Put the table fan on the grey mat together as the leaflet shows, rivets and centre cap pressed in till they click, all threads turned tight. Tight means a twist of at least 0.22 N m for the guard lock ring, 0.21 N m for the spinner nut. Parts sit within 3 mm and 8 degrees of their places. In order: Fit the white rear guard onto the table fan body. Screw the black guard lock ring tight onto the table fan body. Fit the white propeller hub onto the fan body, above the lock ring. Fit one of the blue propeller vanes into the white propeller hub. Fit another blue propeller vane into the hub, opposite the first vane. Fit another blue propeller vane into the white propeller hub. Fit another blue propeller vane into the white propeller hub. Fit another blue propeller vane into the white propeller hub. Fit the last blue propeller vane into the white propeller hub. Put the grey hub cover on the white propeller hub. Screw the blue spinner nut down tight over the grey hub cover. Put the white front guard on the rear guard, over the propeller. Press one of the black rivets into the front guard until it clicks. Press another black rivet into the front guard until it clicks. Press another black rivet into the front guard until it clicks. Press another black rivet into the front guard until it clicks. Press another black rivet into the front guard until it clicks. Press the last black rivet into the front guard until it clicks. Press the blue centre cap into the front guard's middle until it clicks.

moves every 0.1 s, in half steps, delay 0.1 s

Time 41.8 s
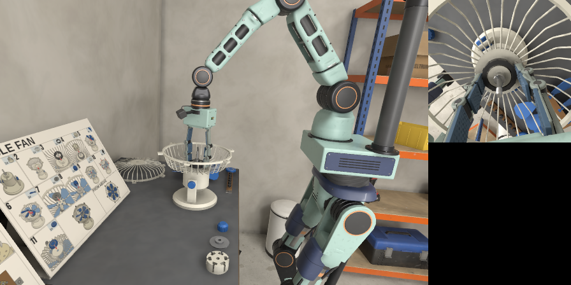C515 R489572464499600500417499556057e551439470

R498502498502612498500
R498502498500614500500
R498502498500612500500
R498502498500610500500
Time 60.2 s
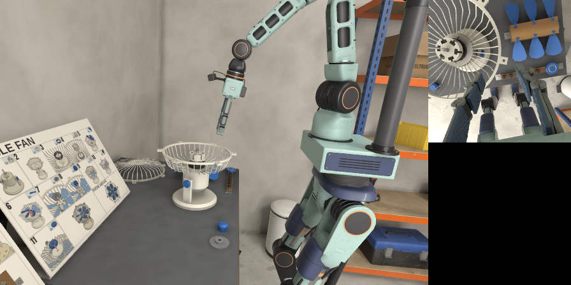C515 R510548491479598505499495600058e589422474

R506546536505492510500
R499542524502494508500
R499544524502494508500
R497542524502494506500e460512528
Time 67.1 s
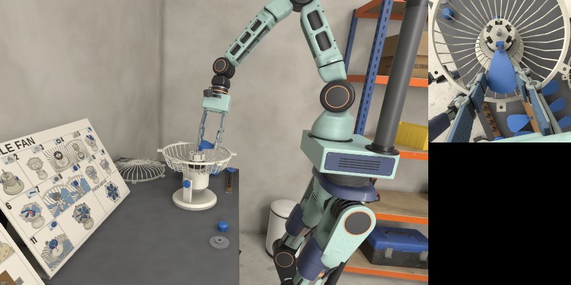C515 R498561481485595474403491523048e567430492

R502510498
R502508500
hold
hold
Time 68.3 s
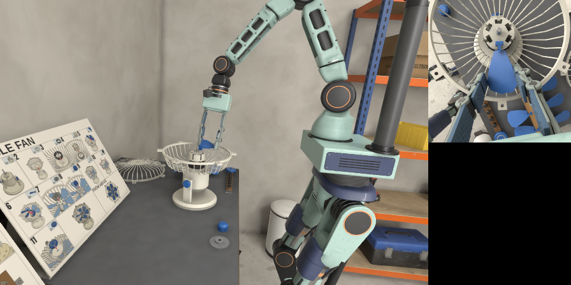C515 R498560481486597480403491525048e568429489

hold
R500502498500502500500
R502504496500506500500
R502504498
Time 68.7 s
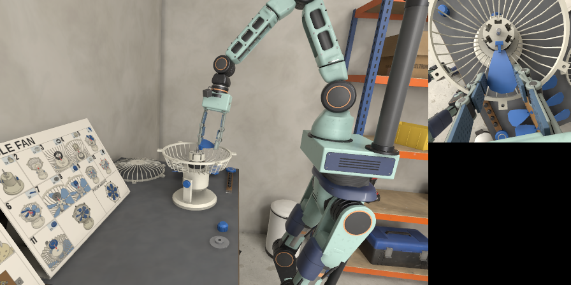C515 R498560481486597480404491526048e569429488

R500506500
R500510500
R500510500
R502508500
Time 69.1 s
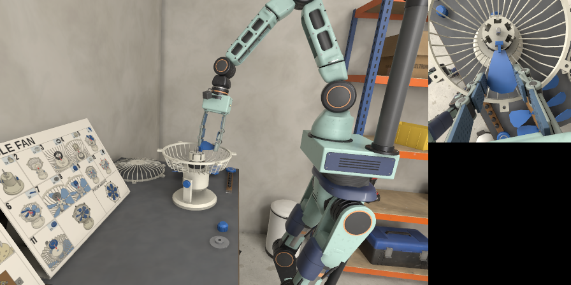C515 R498562481485597480404491527048e568430488

R502506500
R500504500
hold
hold
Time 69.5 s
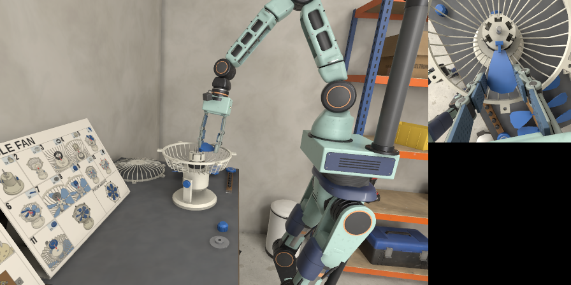C515 R498563481485597480404491527048e567430489

hold
R500504500
R500510500
R500514500
R500512500
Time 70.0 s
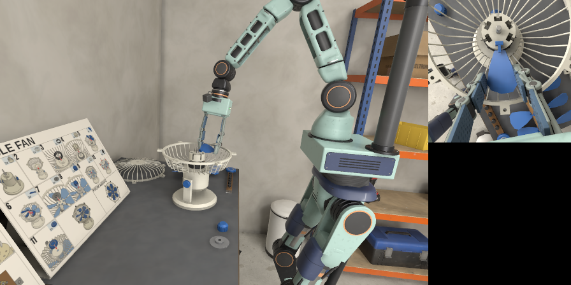C515 R498564481485597480404491527048e566430489

hold
R500502500500500500510
R500500500500500500506
hold
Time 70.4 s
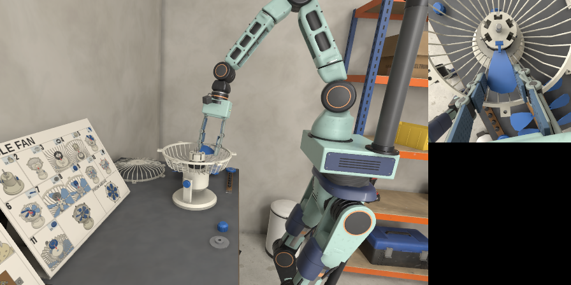C515 R498566481485597480404491527051e565431490

R500500500
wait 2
R500486500
R500470500
R500456500
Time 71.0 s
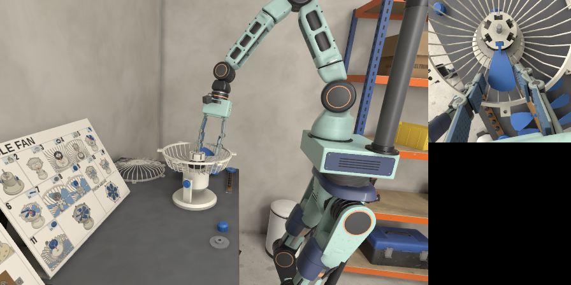C515 R498565481485597480404491527054e566431489

R498450502
R495456512500502500500
R488468529500506498500
R477484557504516492500
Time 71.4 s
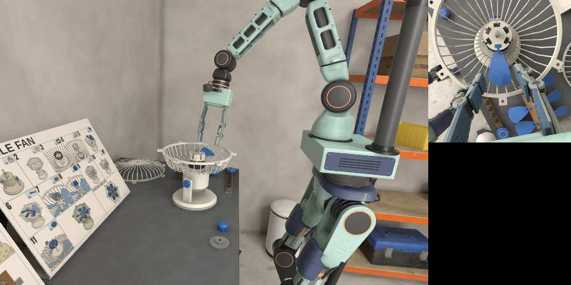C515 R498555482485597480404491528054e572427487

R467498582507528486505
R458518599509542479500
R454534607511554475500
R454546607510558471500
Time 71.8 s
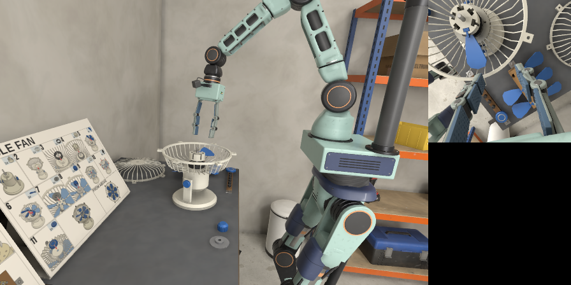C515 R491554498492599487412499547059e564431490

R454554603508560469500
R454564601502560470500
R455568595500560472500
R459566587496556474500
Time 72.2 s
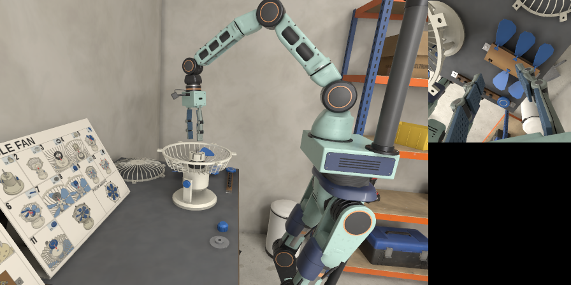C515 R481565521510599490442514581059e542450497

R460564576495552478500
R466566566495542484500
R469570556495528490500
R478566541498516496500
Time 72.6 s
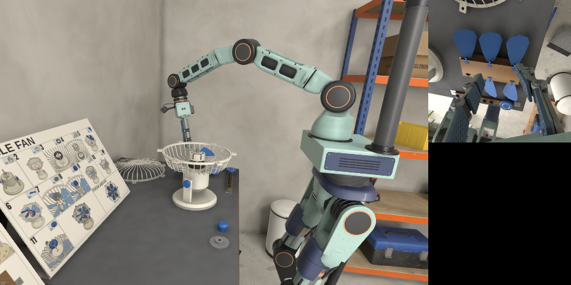C515 R473579538523595480481524595059e528481510

R489552521
R494528506
R496512502
hold
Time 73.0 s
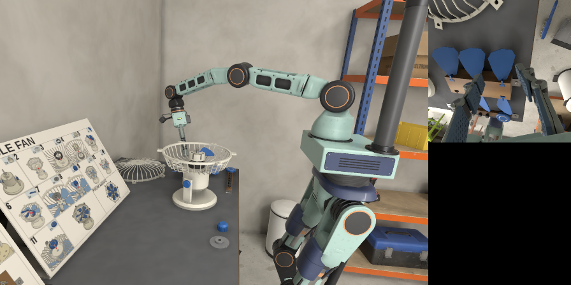C515 R471590544524594477488526596059e526499516

hold
R500498498
hold
hold
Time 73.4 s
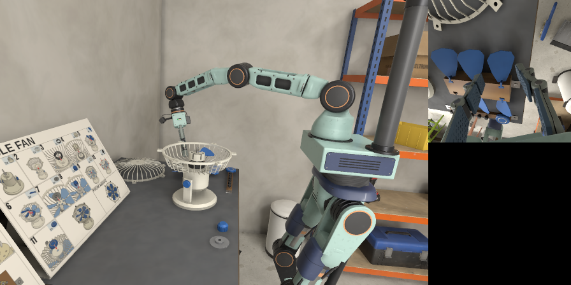C515 R470591544523595477488526596059e526499516

R500512498502498500500
R500524496504498500500
R500530498
R500528500
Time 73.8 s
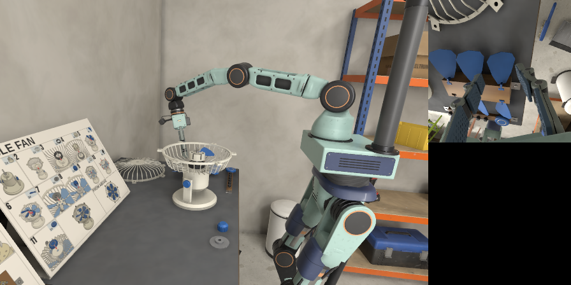C515 R470593544523595479487524596059e526499515

R500528500
R500526498
R498520500
R500512500
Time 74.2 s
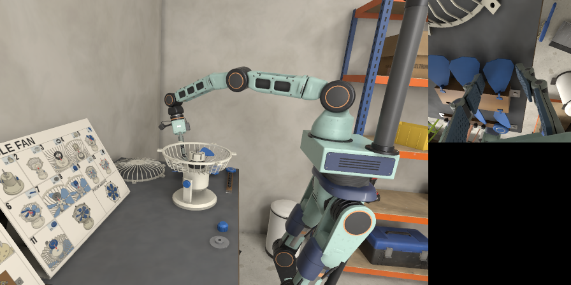C515 R470599543523595479487524596059e525503516

R500506500
hold
hold
R500500500500500500460
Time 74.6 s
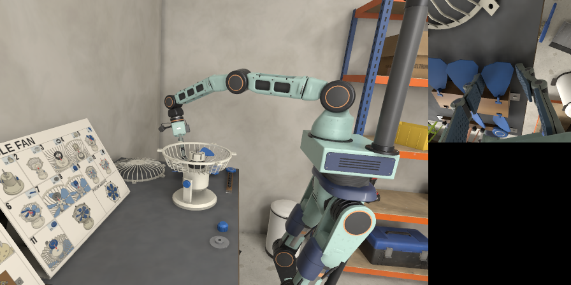C515 R470601543523595479487524596059e525505516

R500500500500500500460
R500500500500500500460
R500500500500500500460
R500500500500500500490
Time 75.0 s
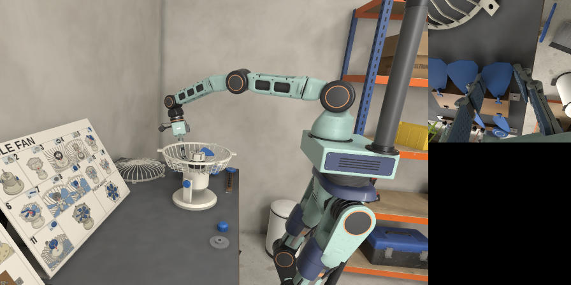C515 R470601543523595479487524596050e525505516

R500500500500500500490
R500500500500500500490
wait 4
R500490500
R500480500
R500472500
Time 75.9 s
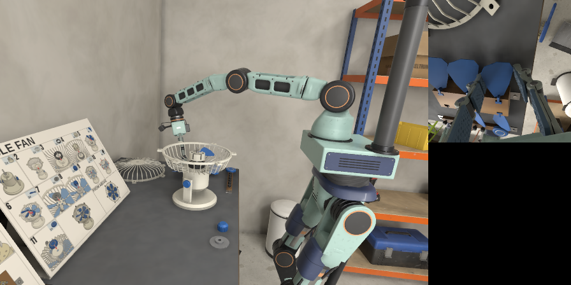C515 R470599544523595479487524596050e525504516

R500470498
R500462492
R501450480500498500500
R501432456500492500500
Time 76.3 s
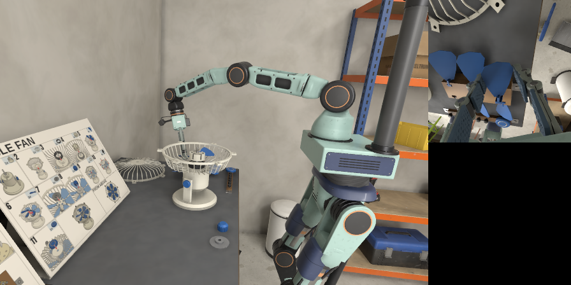C515 R470592542523595479487524596050e526498515

R500422436500486500500
R500418424500476500500
R501420418498466498500e506430436
R501424412498462498500
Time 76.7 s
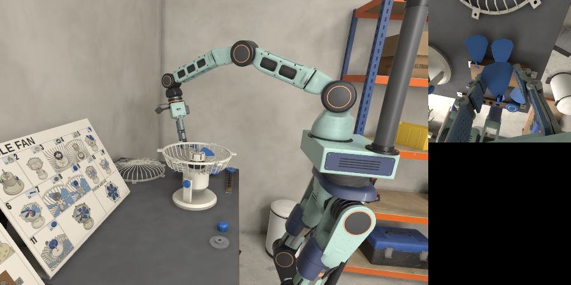C515 R470575528524595483473523593050e527479506

R501428408498460500500
R500432406500458500500
R502438404498460500500
R504444400498460498500
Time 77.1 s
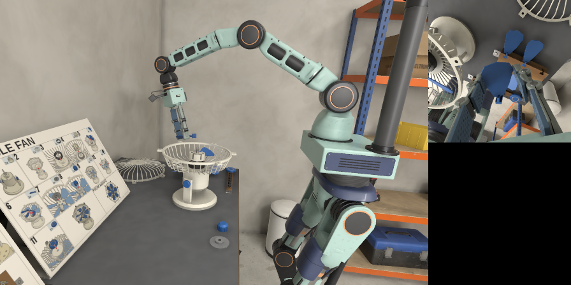C515 R470559507528596491445523580050e530465491

R506448397498460500500
R508458393498460500500
R510466393498460500500
R512478389498460500500
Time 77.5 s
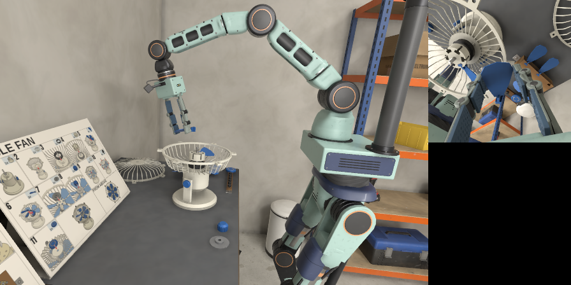C515 R472549484529596499423524559050e534456479

R518490389498462500500
R522510391498462500500
R524526398498466500500
R523542417498476498500
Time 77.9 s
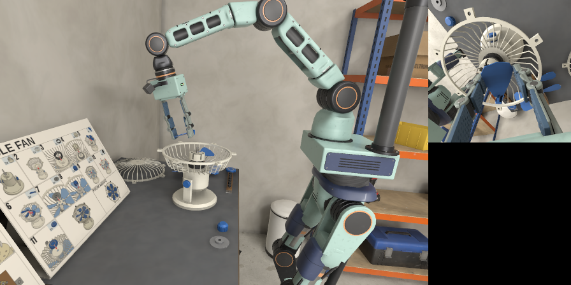C515 R476548460528596507409524534050e538452468

R518550437500486500500
R510544467
R505532488
R502516500
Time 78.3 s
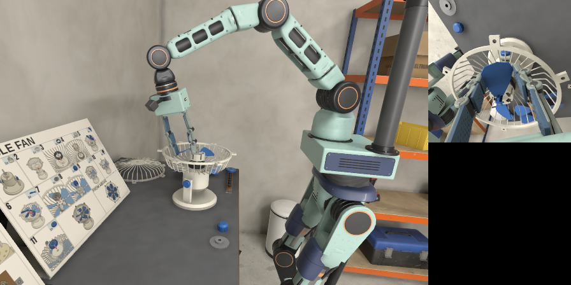C515 R479558448527596510406524526050e537454461

R500504500498500500500
R500500500
hold
hold
hold
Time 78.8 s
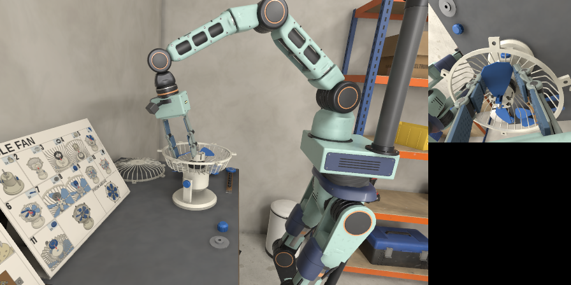C515 R479559448527596509406524525050e537455461

R500502502
R500504502
R500506500
R500508500
R500510500
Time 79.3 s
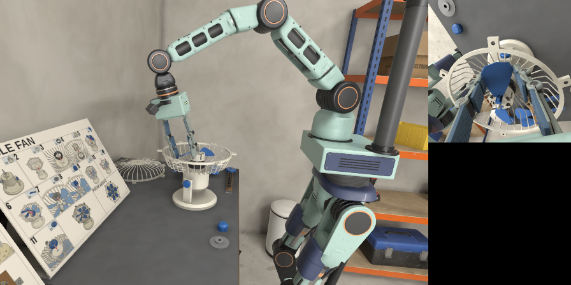C515 R479560448527596509406524525050e536455461

R500508500
R500506498
hold
R500504500
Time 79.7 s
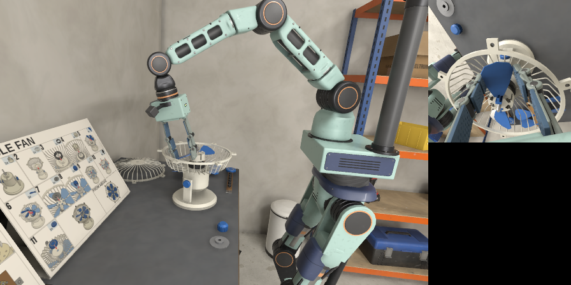C515 R479562448528596509406525526050e536456461

hold
hold
R500494500
R500488502498500504500
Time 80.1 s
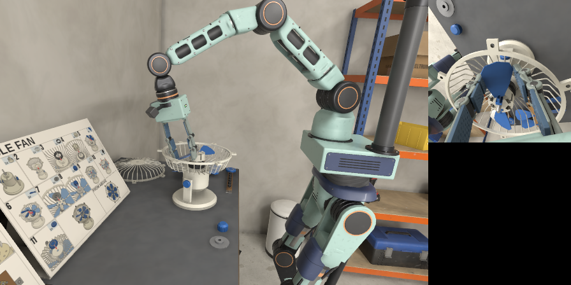C515 R479562448528596509406525526050e536456461

R502484502492502508500
R504482500489502511500
hold
R500496500
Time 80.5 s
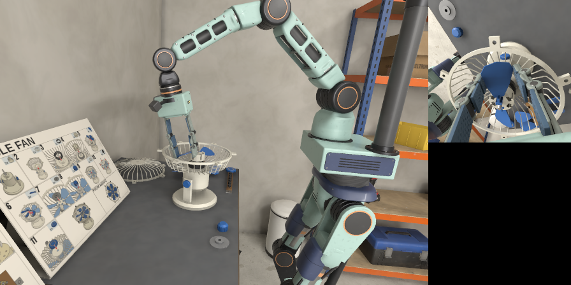C515 R480559448522597504405521525050e539451464

hold
hold
R500502500498500500500
R500506500
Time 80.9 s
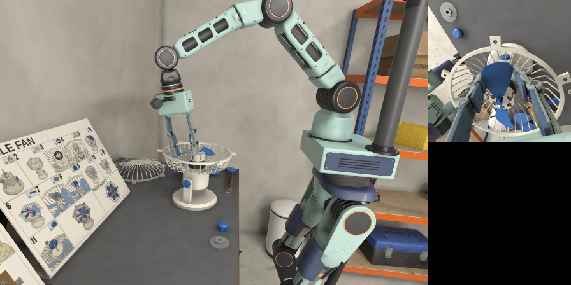C515 R480558448522597504405520525050e540450464

R500506500
R500506498
R498506498
R498506500
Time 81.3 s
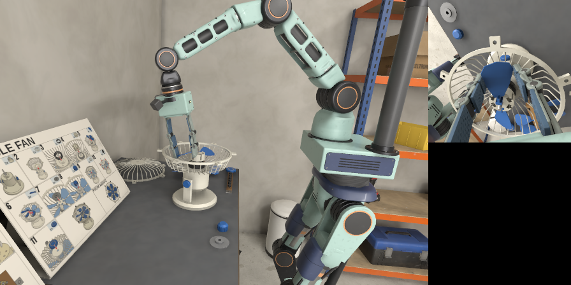C515 R480560448522598503405521525050e540450464

R500508500
R500510500
R500508500
R500506500
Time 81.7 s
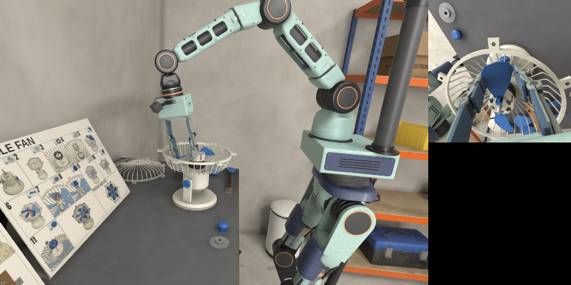C515 R479562448522598503405520525050e539451464

hold
hold
hold
R500506500
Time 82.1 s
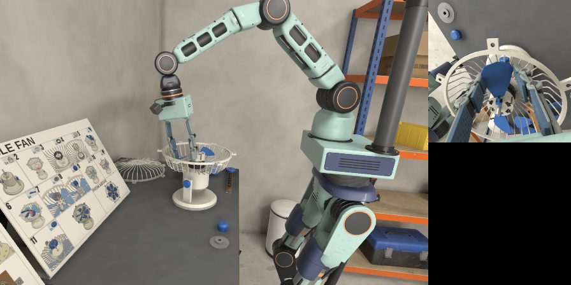C515 R479562448522598503405520525050e539452464

R500510500
R500512500
R500512500
hold
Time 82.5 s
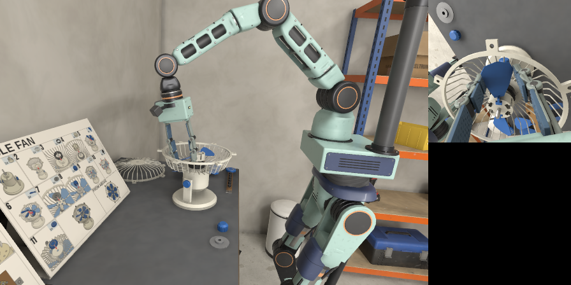C515 R479564448522598503405521525050e538452464

R500502500500500500510
R500500500500500500507
hold
hold
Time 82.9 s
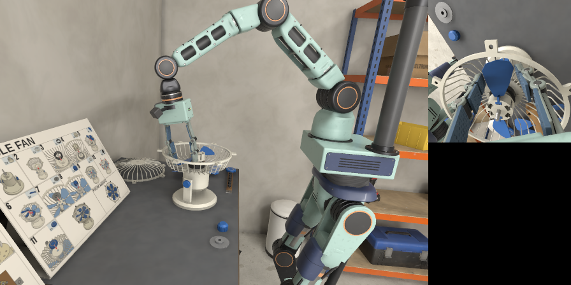C515 R480565448522597503405521525057e538453464

hold
hold
R500486500
R500472500
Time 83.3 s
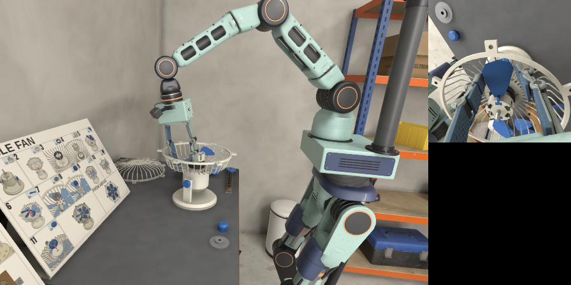C515 R480565448522597503405521525057e538453464

R500458500
R502454502e518482495
R502460506
R509474516
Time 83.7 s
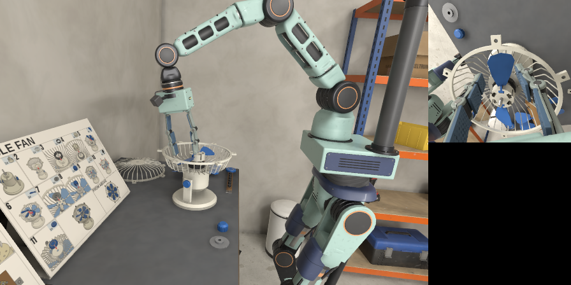C515 R480556448522598503405520525057e541449464

R520480541
R534484564500500500503
R545484584
R554488597
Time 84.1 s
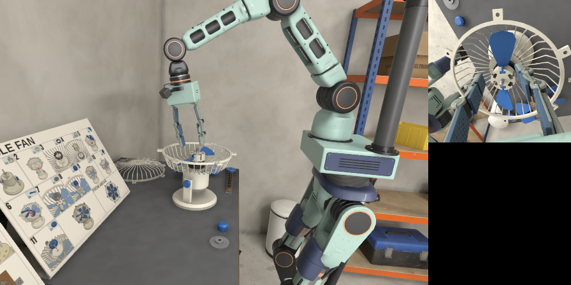C515 R485552459521598503405520525059e546444467

R556494601500504500500
R558500599500510502500
R556510597499526512500
R551520591497544522500
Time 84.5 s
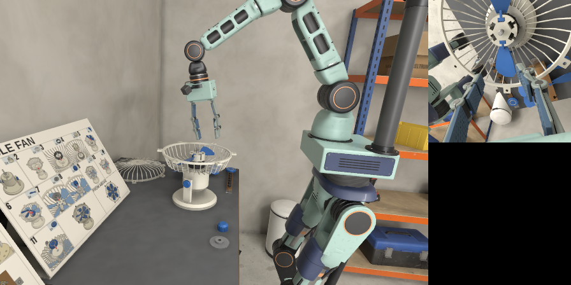C515 R498551481519598501406518531060e556435476

R547536591500562528500
R537552590504572532500
R521570583508574534500
R507582580512576533500
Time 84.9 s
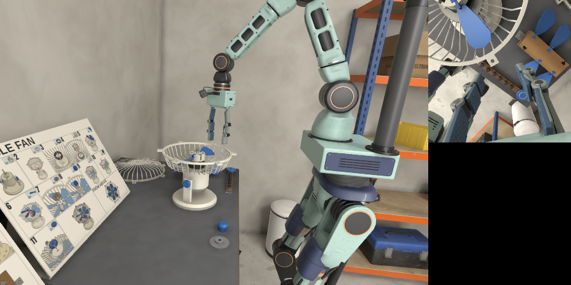C515 R507561501495600498430498572060e568429483

R494586576518574529500
R490586575519570525500
R487580559517550517500
R491572545511530509500
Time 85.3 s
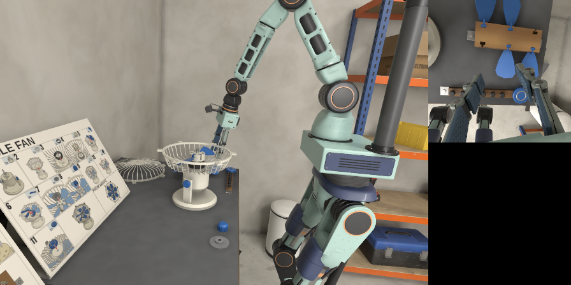C515 R507579518478596516478479595060e559434484

R493556524506514506500
R496538506
R498516496
R498504498
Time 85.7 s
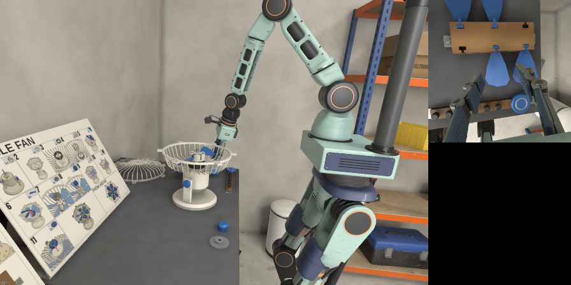C515 R506590522477595522489475596060e548442486

hold
hold
R500512500504498500500
R498524502506496500500
R498530500506496500500
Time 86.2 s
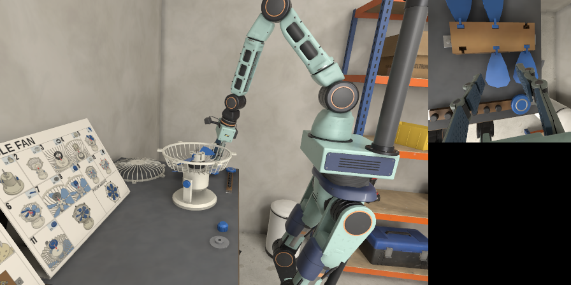C515 R505591522477594523488473596060e546444485

R500530500
R500530500
R500528500
R500520500
